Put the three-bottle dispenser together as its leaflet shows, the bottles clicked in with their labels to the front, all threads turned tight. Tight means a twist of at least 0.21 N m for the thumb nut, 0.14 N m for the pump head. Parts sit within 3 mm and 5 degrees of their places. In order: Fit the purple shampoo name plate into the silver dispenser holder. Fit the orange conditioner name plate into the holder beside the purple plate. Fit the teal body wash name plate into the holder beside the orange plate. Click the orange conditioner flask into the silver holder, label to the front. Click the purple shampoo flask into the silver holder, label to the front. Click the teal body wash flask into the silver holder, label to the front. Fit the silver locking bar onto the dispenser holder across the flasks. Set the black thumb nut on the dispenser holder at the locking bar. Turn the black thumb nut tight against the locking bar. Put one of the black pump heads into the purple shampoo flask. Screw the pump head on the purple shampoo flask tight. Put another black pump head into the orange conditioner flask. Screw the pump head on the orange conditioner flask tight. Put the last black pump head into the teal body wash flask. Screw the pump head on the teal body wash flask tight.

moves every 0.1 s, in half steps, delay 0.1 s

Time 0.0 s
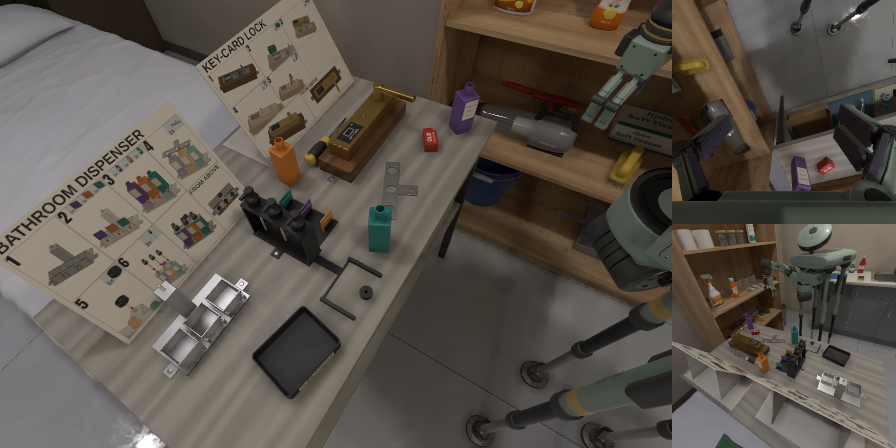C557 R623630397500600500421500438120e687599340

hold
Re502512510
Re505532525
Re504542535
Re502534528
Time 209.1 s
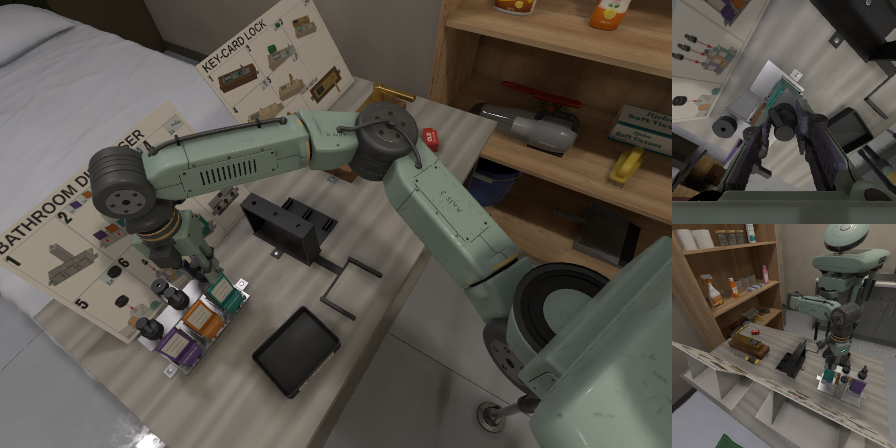C557 R424644323500600500600500497029e507602354

R502500501500610500500
R502500501501610498500e506476492
R502500501501612498500
R502500501500610500500
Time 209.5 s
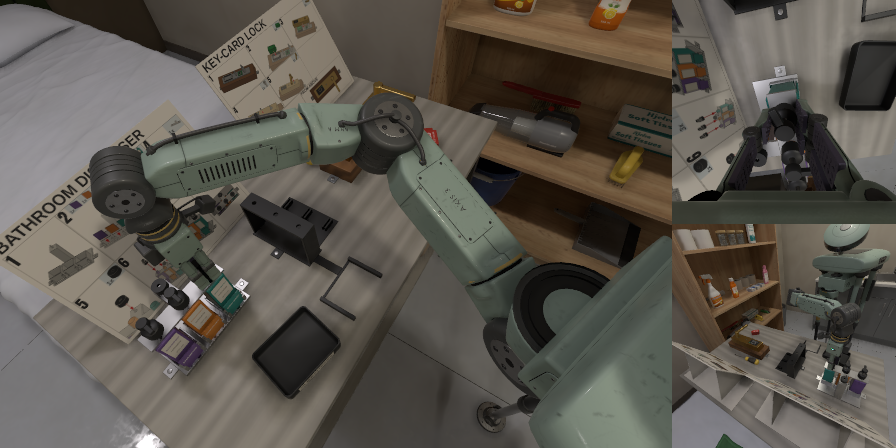C557 R424644323500600500566500425029e508598353

R502500501500612500500e500498500
R502500501501610498500
R502500501501608498500e499504502
R502500501501612498500
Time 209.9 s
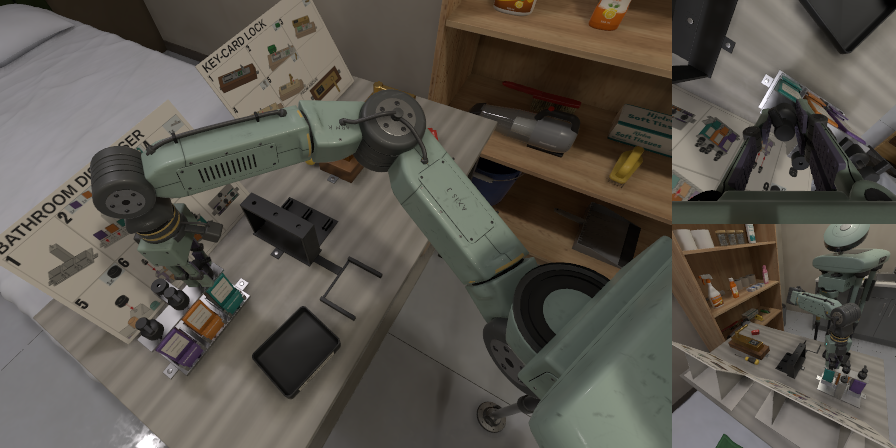C557 R424644323500600500487500401029e509596353

R502500501501606498500
R502500501501592498500e500504500
R502500501501576498500
R502500501500562500500
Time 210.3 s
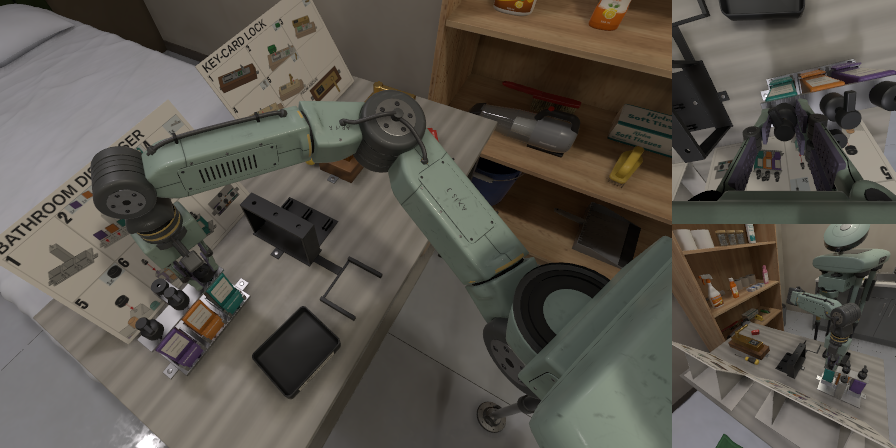C557 R425644323500600500424500435029e509596353

R500500500500548500500
R500500500501528498500
hold
hold
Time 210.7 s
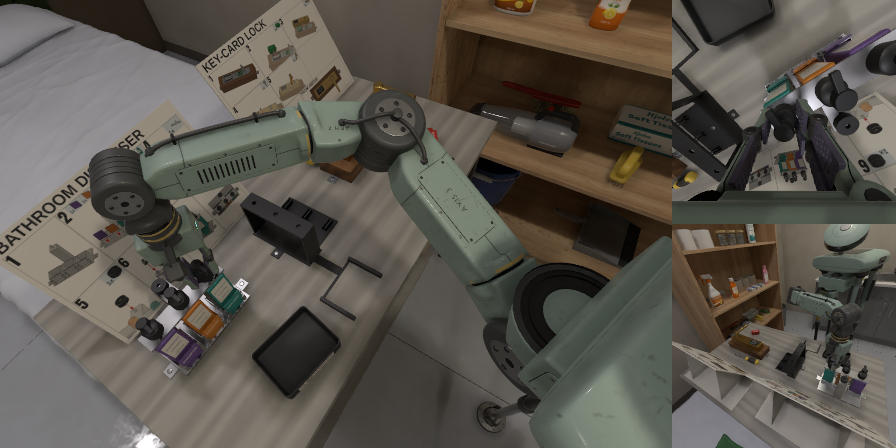C557 R425644323501600500409501459029e508596352

R500500503499502502511
hold
hold
hold
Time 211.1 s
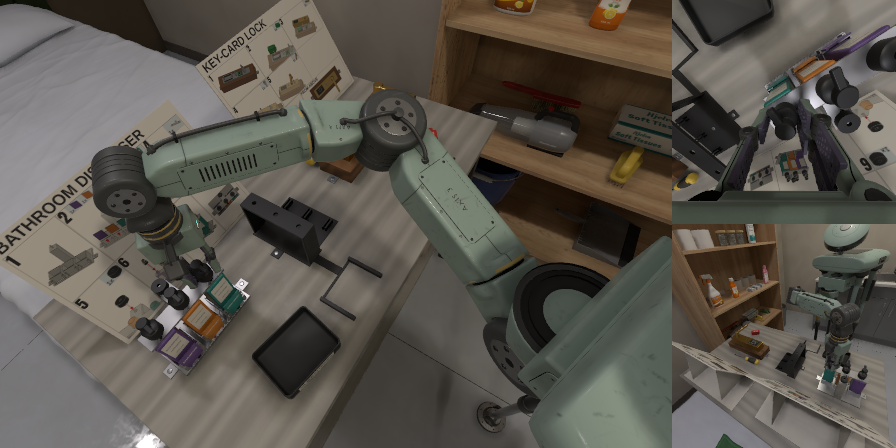C557 R425644323500600500408500460039e509596353

hold
hold
R501490498
R501476498
R500454500
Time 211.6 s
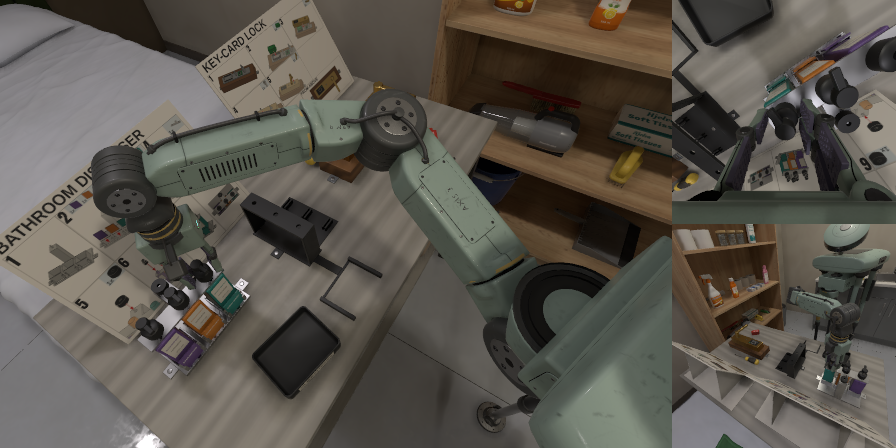C557 R425643323500600500408500460040e509595353

R502438501
R521436510e516468493
R543442524501500498540e538470508
R568464537e555502537
